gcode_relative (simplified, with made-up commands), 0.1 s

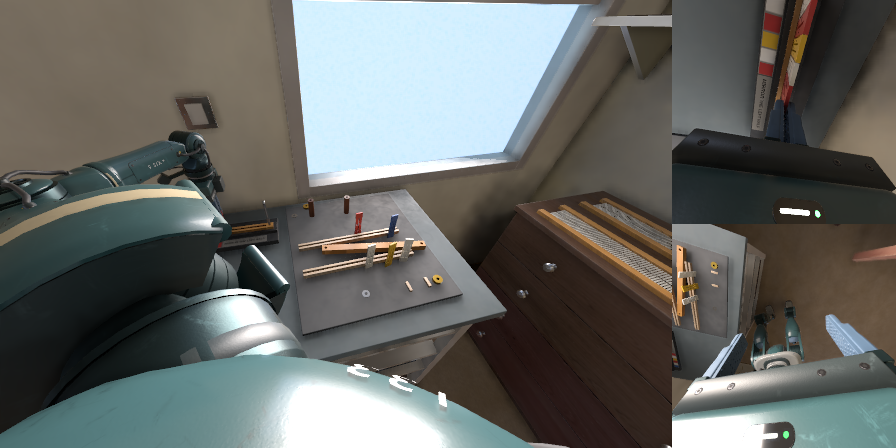R 390 -146 473, 0 0 -100, 0 -100 0, 110. L 184 695 118, -1 0 -100, 52 86 0, 3. Base. Head 47 42. Camera 86 61 548, 51 54 -67, 73 -68 0

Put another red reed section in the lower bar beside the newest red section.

T2 G91 G1 X0.0 Y0.0 Z0.0 A0.0 B0.0 C0.0 S14.6
